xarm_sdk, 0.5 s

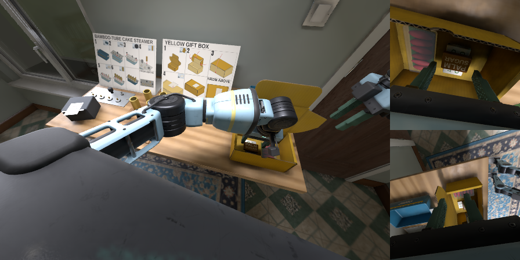R 563 -278 224, -2 15 -99, -99 -11 0, 36. L 521 -89 54, 17 2 -98, -11 99 0, 73. Base. Camera 155 28 514, 58 23 -78, 37 -93 0
right.set_servo_cartesian([563.5, -277.8, 224.2, 180.0, 8.8, -83.4])
right.set_gripper_position(280)
left.set_servo_cartesian([520.8, -88.6, 54.2, 179.8, 10.1, -173.9])
left.set_gripper_position(563)
base.move(0.0, 0.0, 0.0)

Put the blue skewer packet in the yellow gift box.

right.set_servo_cartesian([563.3, -277.8, 224.4, 180.0, 8.8, -83.4])
left.set_servo_cartesian([512.2, -33.0, 128.9, 181.2, 12.9, -185.1])
left.set_gripper_position(448)
base.move(0.0, -0.1, 0.0)
